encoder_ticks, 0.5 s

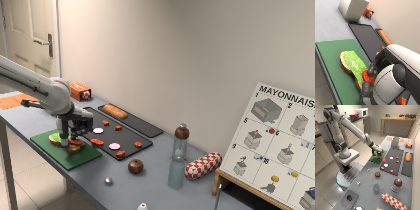R joints -15 -3 128 32 31 -68, 509 209 38, 1 0 -100, 72 69 1, 9, tips 24 45 155, 25 89 156, 9 61 105, -14 57 94, -30 55 85. Torso joints 376. Base. Camera 176 -710 632, 57 72 -40, 80 -59 8
1874,2012,3505,2413,2399,1273,9,24,45,155,25,89,156,9,61,105,-14,57,94,-30,55,85,376,0,0,2048

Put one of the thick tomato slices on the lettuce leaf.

1873,2008,3511,2415,2398,1271,7,25,46,155,25,87,156,9,62,106,-14,57,94,-30,56,85,375,0,0,2048
